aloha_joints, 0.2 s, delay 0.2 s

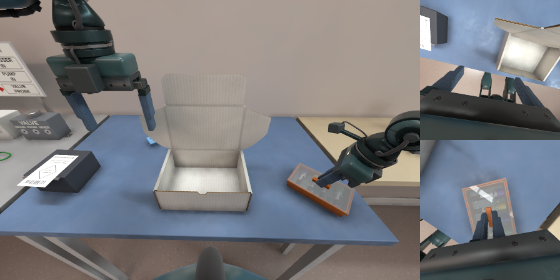R joints 122 84 -120 124 -84 72 -7, 388 -319 900, 21 22 -95, 71 -70 0, 11. L joints 137 44 -106 107 -54 97 -119, 377 178 1093, 0 0 -100, 0 -100 0, 110. Torso joints 308. Base. Head 0 37. Camera 117 -1 1250, 80 0 -61, 0 -100 0
[2.385, 0.760, -1.855, 1.864, -0.937, 1.694, -2.081, 1.00, 2.126, 1.469, -2.098, 2.158, -1.471, 1.254, -0.124, 0.10, 0.308, 0.000, 0.000, 0.000, 0.001, 0.649]

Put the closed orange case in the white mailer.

[2.385, 0.762, -1.855, 1.868, -0.938, 1.692, -2.081, 1.00, 2.231, 1.317, -2.018, 2.208, -1.293, 1.327, -0.112, 0.07, 0.309, 0.000, 0.000, 0.000, 0.001, 0.649]
